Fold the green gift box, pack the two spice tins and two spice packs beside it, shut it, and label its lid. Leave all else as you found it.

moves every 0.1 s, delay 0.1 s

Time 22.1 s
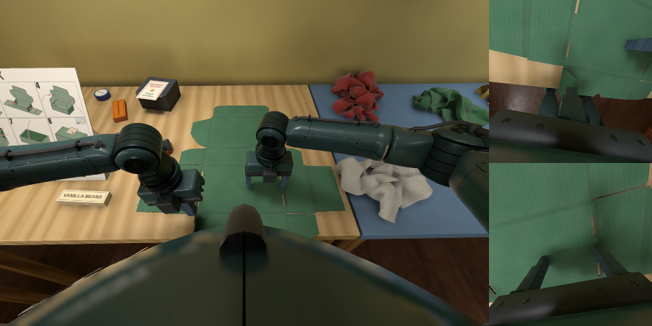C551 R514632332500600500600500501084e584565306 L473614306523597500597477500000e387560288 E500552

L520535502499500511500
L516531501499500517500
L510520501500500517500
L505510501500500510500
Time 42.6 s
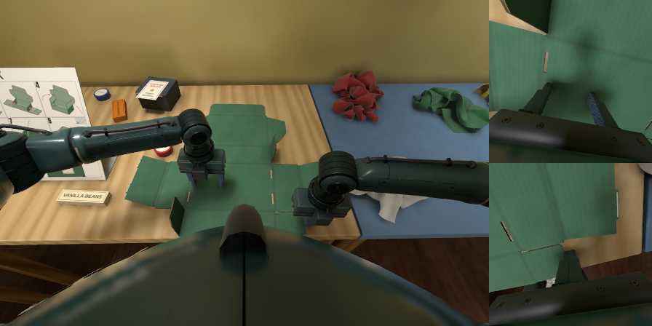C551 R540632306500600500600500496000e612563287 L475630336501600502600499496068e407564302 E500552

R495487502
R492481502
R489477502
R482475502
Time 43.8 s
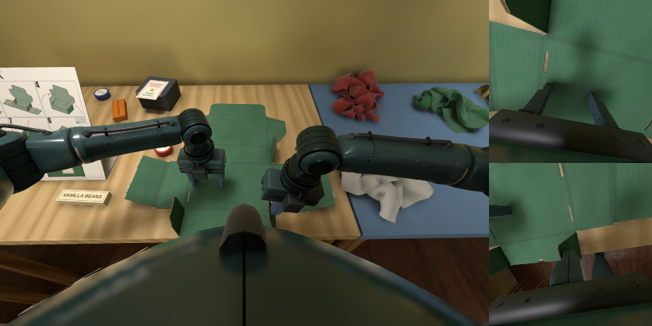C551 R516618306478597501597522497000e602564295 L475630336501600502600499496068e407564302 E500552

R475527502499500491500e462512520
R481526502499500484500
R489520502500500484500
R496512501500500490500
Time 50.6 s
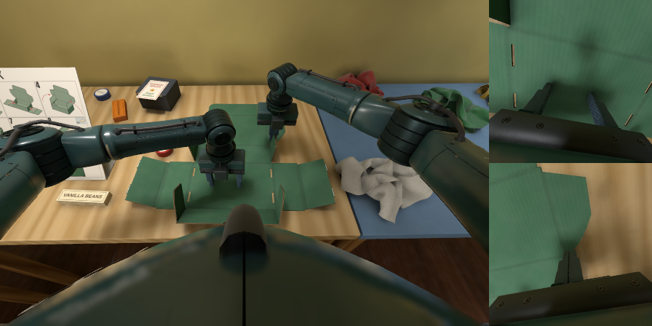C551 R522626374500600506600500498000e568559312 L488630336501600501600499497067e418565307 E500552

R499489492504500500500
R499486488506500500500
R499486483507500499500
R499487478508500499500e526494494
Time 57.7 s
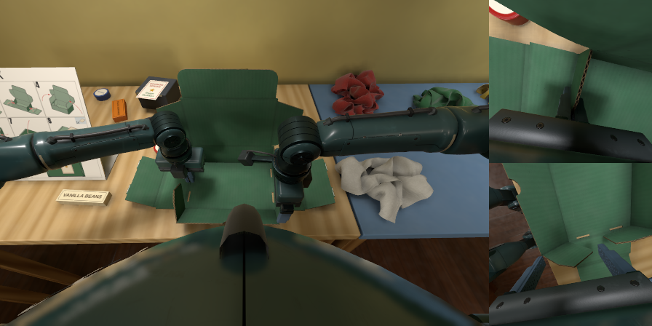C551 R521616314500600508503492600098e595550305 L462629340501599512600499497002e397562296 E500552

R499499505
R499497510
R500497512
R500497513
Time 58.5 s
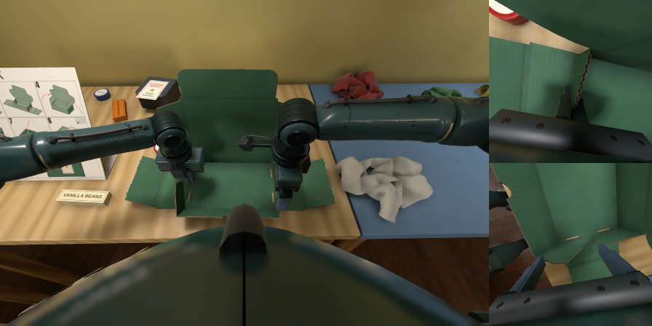C551 R521613322500600507503493600098e594548306 L462629340501599512600499497002e397562296 E500552

R500503528e493496504
R500506525500500500500
R500507516499500500500
R499507507497500500500
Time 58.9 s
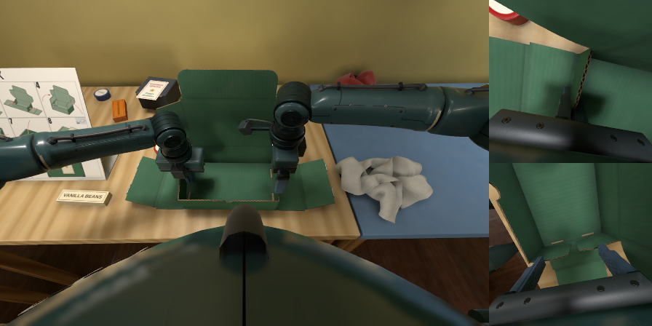C551 R520613332501600506502494600098e592547307 L462630340501599512600499497002e397562296 E500552

R499507503496500500500
R500507503496500500500
R500506502
R500505502500500500500
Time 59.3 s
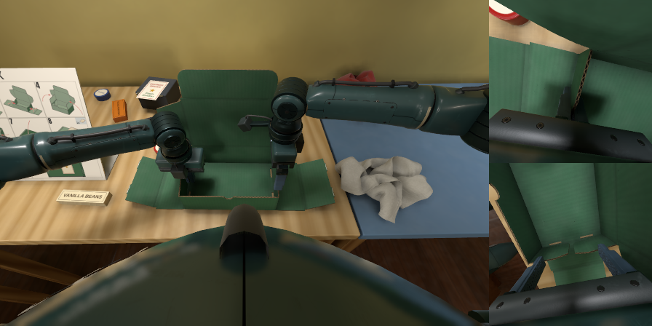C551 R520614334500600500502500600098e590548308 L462630340501599512600499497002e397562296 E500552

hold
hold
R500507500499500500500 L499505500497500500524
R500508500498500500500 L499499502
R500509499 L499497502
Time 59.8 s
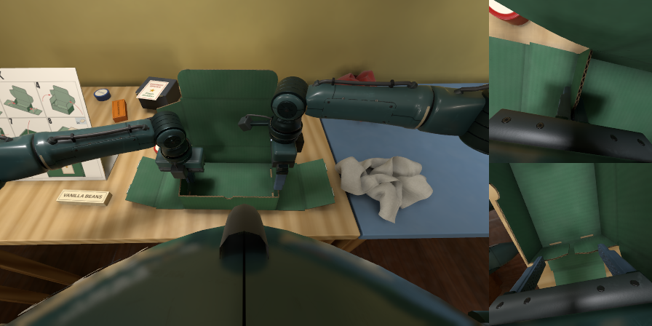C551 R520614334500600499502501600098e590548308 L462630340501599511600499498006e397562296 E500552

L498497501
L498500493495500500500
L499501486491500500500
L500502490493500500500
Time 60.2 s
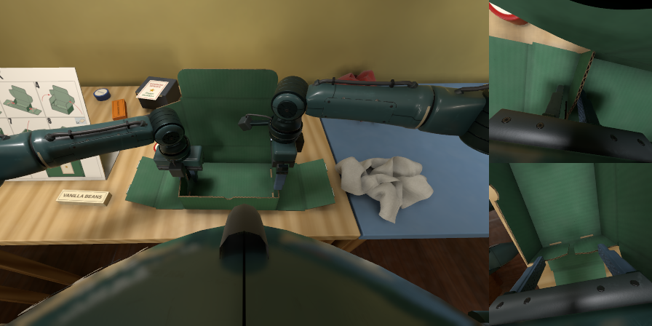C551 R520614334500600499502501600098e590548308 L461629338501600507600499498026e397561296 E500552

hold
hold
hold
L502501501500500500474e502497503
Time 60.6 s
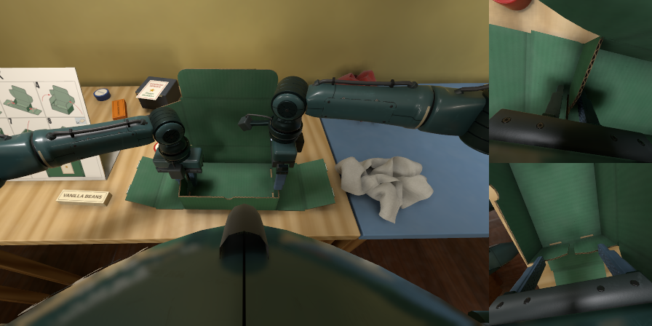C551 R520614334500600499502501600098e590548308 L461629336501600501600499498026e397561296 E500552

L503501501
hold
L500503500
L500509499
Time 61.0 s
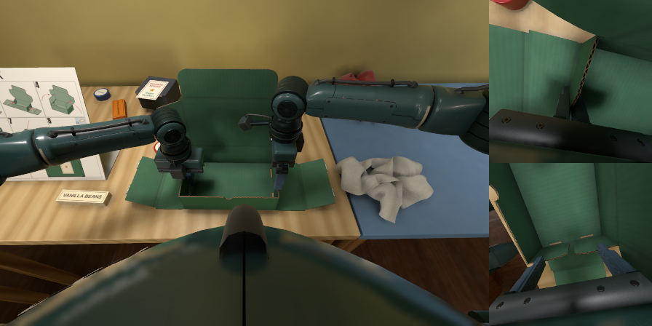C551 R520614334500600499502501600098e590548308 L462629336501600501600499498003e397561297 E500552

R500507499 L500515498
R500495499 L499516498
R500483499
R500484501 L498513498
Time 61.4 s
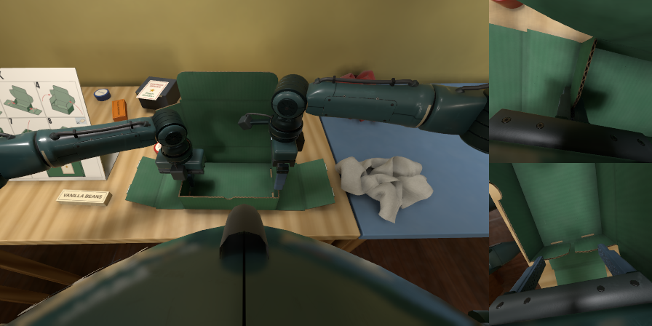C551 R520612333500600498502502600098e590548308 L462630336501600502600499498003e398561297 E500552

R500494501
hold
hold
R508497498499508501460
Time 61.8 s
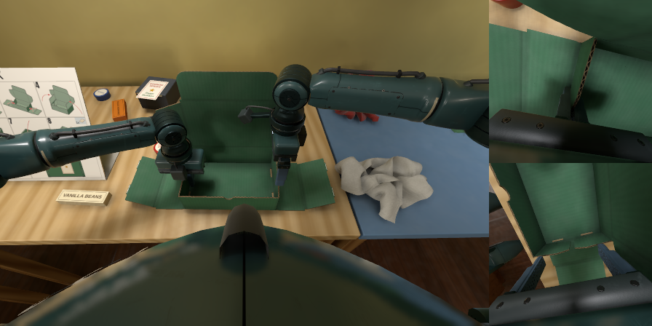C551 R520609333500600498502502600098e590546308 L462630336501600502600499498003e397561297 E500552

R519493494498518502460
R529490492497526503460
R534489490496532504465e537495476
R537490488495534504500e539494471
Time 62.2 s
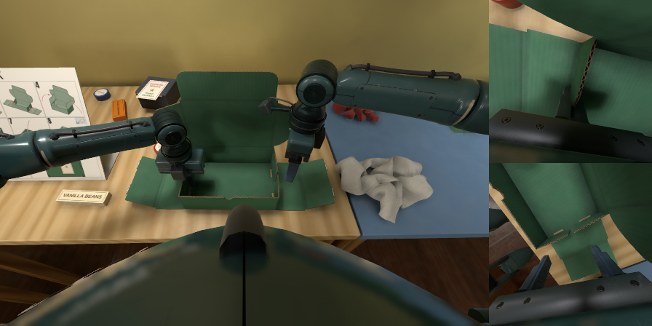C551 R530605330496600496532506595071e599545303 L462630336501600502600499498003e397561297 E500552

R537494486495534504500e538496467
R537499485496534504500e536499463
R537502485496534504500e535498459
R537504485495534504500
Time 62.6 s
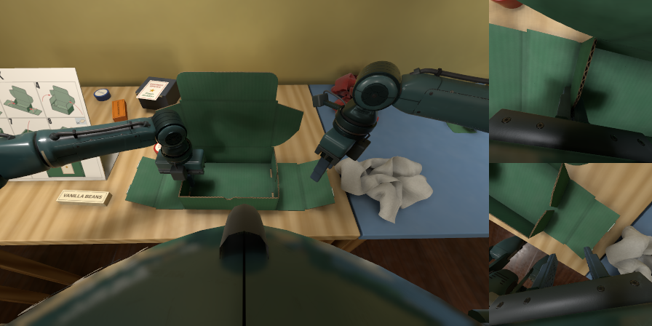C551 R546603323486599495574514565050e616544289 L462630336501600502600499498003e397561297 E500552

R537507485495534504500
R537519488496534504500
R535530492496532503500
R528533496497524502500
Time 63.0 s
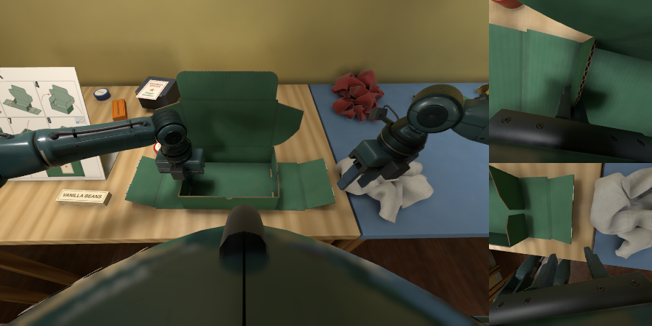C551 R563608317478597498596522519050e628543269 L462630336501600502600499498003e397561297 E500552

R519530500498516502500
R510518501499508501500
hold
hold
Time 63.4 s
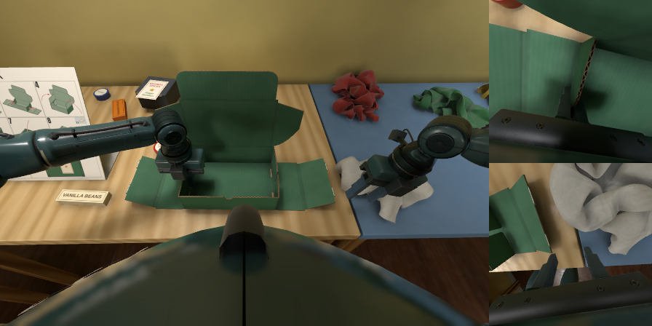C551 R570618316475597500597525498050e631544261 L462630336501600502600499498003e397561297 E500552

hold
R497510503500500501500
R495519505
R493522504500500502500
R490519503500500504500
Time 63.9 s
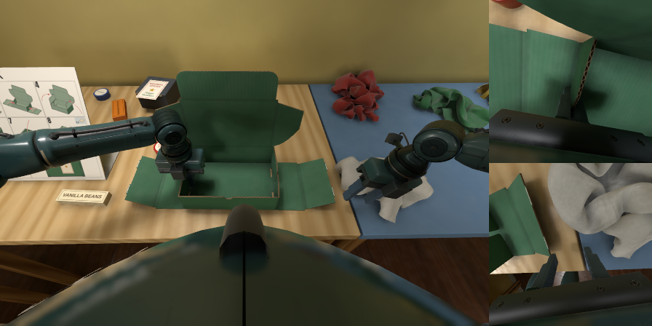C551 R569622317474597500597526498050e630546262 L462630336501600502600499498003e397561297 E500552

R482508502500500508500
R475495502500500512500
R470489502501499515500
R467491502500499514500
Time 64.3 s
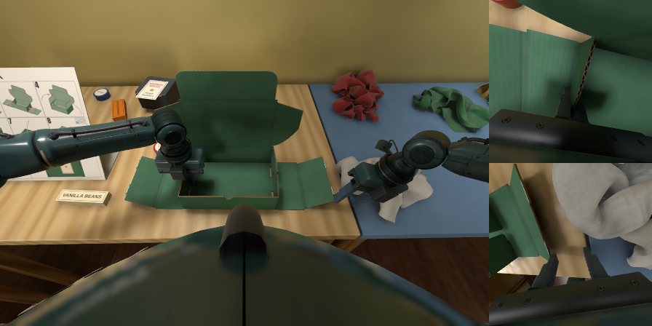C551 R563625317464593501593536498049e629548264 L462630336501600502600499498003e397561297 E500552

R475496502e497501508
R481502502500500501500
R486508502500500496500
R489509502500500493500
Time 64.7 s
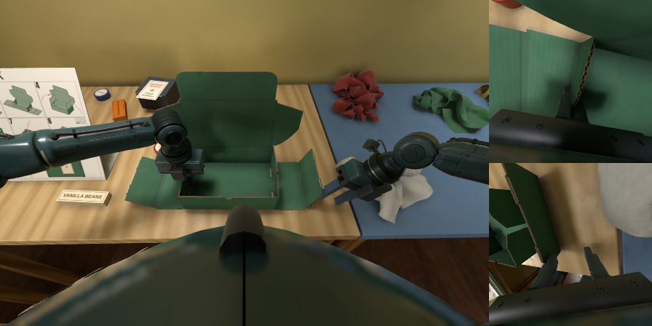C551 R552624318452588501588548499049e628549267 L462630336501600502600499498003e397561297 E500552

R488502505500500498500
R484493508500500505500
R482487513500500509500
R480485518500501510500
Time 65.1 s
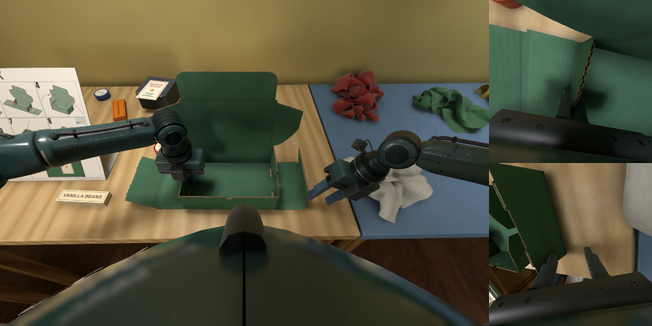C551 R546624319454589500589546499049e625551272 L462630336501600502600499498003e397561297 E500552

R478485520500501509500
R477487520500500506500
R477490521
R476492521
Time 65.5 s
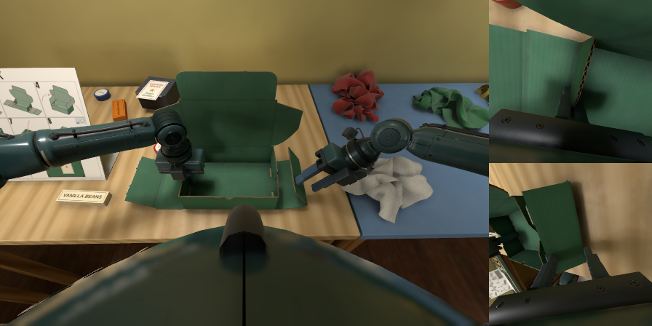C551 R537618326443582500582557499049e622553277 L462630336501600502600499498003e397561297 E500552

R474496518e484500523
R473499515500501499500
R472501510500501496500
R472502504500500493500
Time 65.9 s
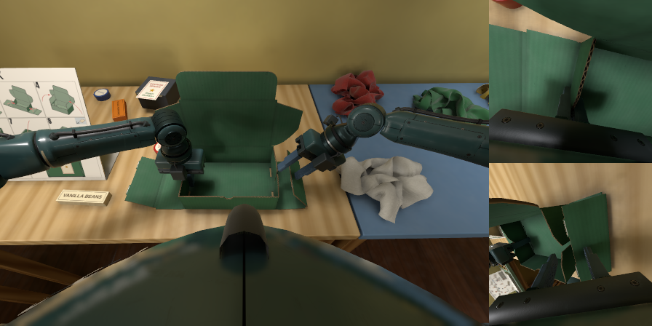C551 R526615333443582500582557498050e615554287 L462630336501600502600499498003e397561297 E500552

R476503501500500490500
R482504501500500488500
R489505501500500487500
R495506501499500486500
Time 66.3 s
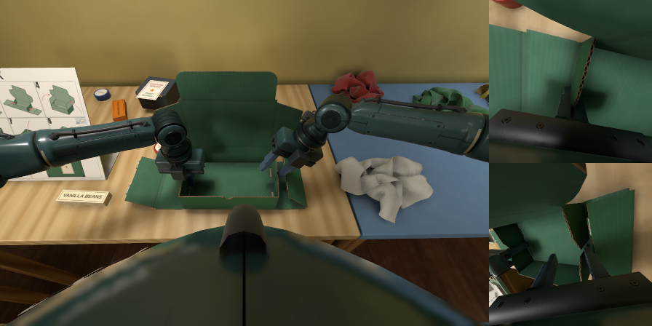C551 R516616334456590501590544499050e605553297 L462630336501600502600499498003e397561297 E500552

R498506502499500485500
R499507502500500485500
R499508501500500485500
R499508501499500486500
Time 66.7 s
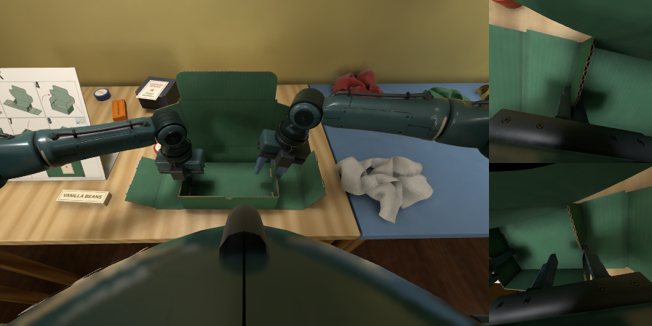C551 R515618334476597500597524498050e595550304 L462630336501600502600499498003e397561297 E500552

R499507501499500486500
R500507501500500487500e477493511
R500504501500500492500
hold
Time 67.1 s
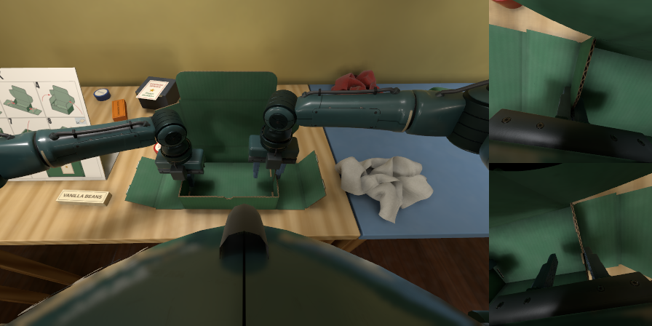C551 R514622334497600500600503498050e585548310 L462630336501600502600499498003e397561297 E500552

hold
hold
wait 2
R499502501
R499502500
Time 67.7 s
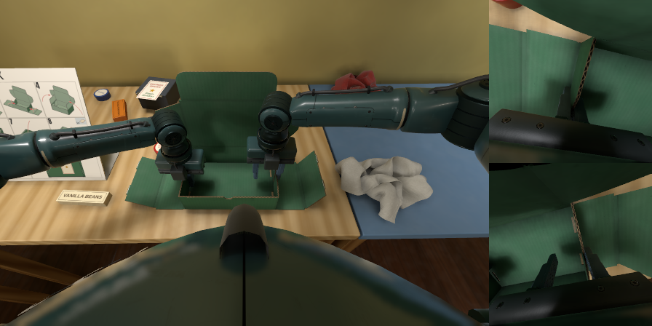C551 R515622334500600500600500498050e584548310 L462630336501600502600499498003e397561297 E500552

hold
hold
hold
R500486501500500500494
R502470501500500501500
